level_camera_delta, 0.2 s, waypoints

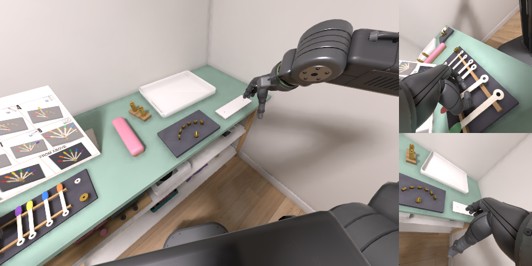R 166 263 330, 0 100 0, -18 0 98, 81, tips 13 -10 103, 18 89 104, 3 90 105, -11 90 102, -24 88 86. L -585 490 1, 0 100 0, -77 0 -63, 0, tips 15 -29 91, 16 -47 92, 6 -37 54, -8 -34 49, -18 -34 45. Base. Camera 1337, 0 77 64, 100 0 0

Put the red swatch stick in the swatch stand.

R500500500500500500500 L550440540500488500499t501494497i501505498m500499498r500499499l500499498 B500500500
